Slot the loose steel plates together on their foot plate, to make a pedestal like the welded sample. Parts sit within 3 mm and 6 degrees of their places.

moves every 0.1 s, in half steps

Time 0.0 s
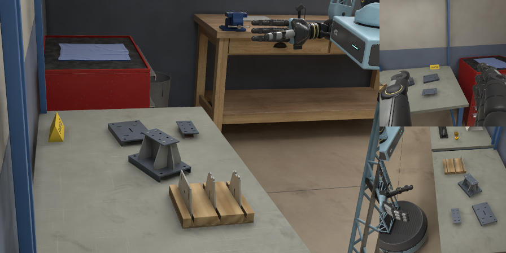C522 R570591731401508488488508599152t500408676i530590678m500590678r470590678e658473742

hold
Ri500503499r500503499
Ri500513494r500513494
Ri500520490r500520490
Ri500528483r500528483
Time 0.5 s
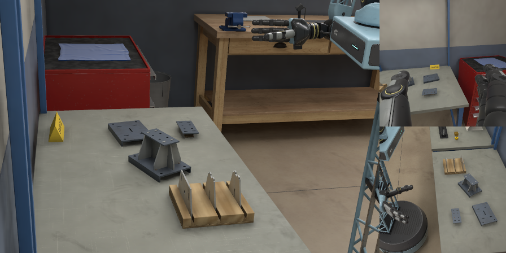C522 R570591731401508488488508599152t500408676i530605671m500590678r470605671e658473742

Ri500522485r500522485
Ri500512491r500512491
Ri500506495r500506495
Ri500503497r500503497
hold
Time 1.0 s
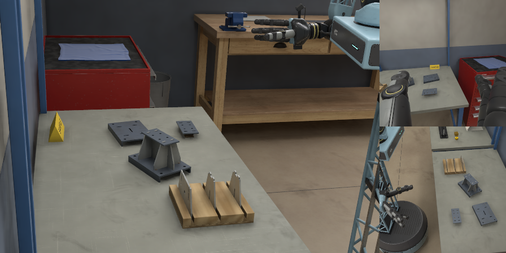C522 R570591731401508488488508599152t500407676i530622659m500590678r470622659e658473742

R497502491499498498500t500504500i500502498m500497500r500502498e481496501
R490504474499494496500t500507500m500493500e451492501
R478508451495486493500t500510500m500490500e436490500
R467512427494480489500t500510500m500490500e435488496
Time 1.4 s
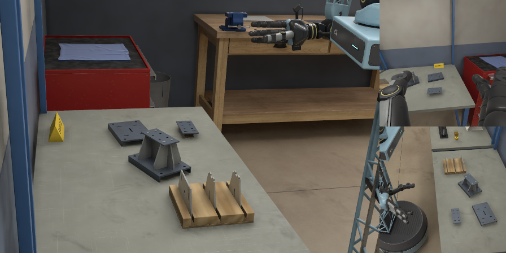C522 R567593723402511481482511598142t500416676i530622660m500581679r470622660e650472742

R461514412493476486500t500510499m500490499
R458514403493474486500t500508499m500490499
R456516399492472484500t500507500m500489500
R458518396493470481500t500506500m500489500
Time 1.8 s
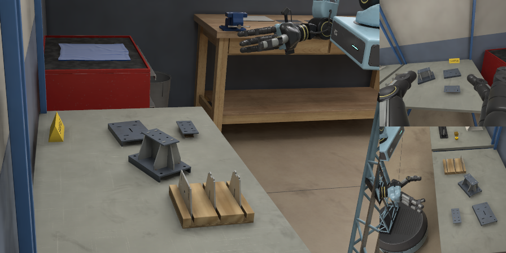C522 R559596705408518465468518593122t500425676i530622660m500570678r470622660e636470741

R458518396495470481500t500507500m500489500
R458516396495470481500t500507500m500489500
R458518396497470480500t500508499m500489500
R458518398496470478500t500508499m500489500
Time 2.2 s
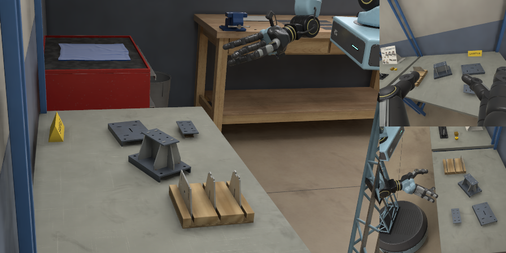C522 R549601679423529443450529582098t500434676i530622660m500555678r470622660e618468737

R460518397498470477500t500509500m500488500
R460520397502468476500t500509500m500488500
R459520396504468475500t500509500m500488500
R459520396505468473500t500509500m500488500
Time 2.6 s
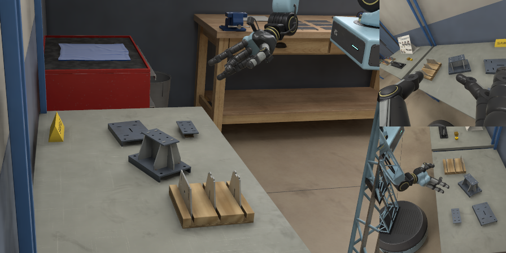C522 R542605660441540430440537571077t500442676i530622660m500543678r470622660e597465728

R463522401507468474500t500509500m500488500
R465520406510468475500t500510500m500488500
R468520414511470477500t500511500m500488500
R468518420513474478500t500512500m500495500
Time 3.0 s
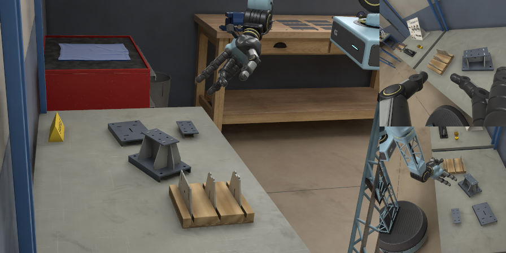C522 R534610637469554421433546558049t500454676i530622660m500527678r470622660e577461711

R470518424514474480500t500512500m500495500
R471518428515474482500t500512500m500497500
R474520429516474481500t500512500m500497500e438490412
R475520432517476483500t500512500e448496423
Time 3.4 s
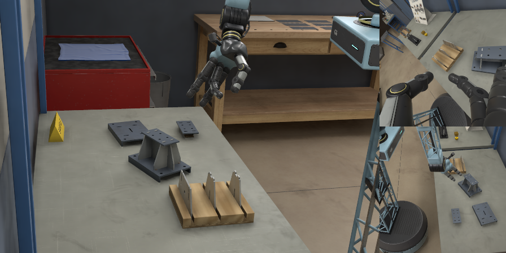C522 R529614623489563423430550551034t500466676i530622660m500524678r470622660e562459693

R473518433520476484500t500507498i500502498m500488496r500502498e453498426
R474520435522474485500t500501500i500503497m500499500r500503497e454498417
R471520434525474487500t500502500e454498404
R471522434526474488500t500503500i500503497m500499500r500503497e455502395
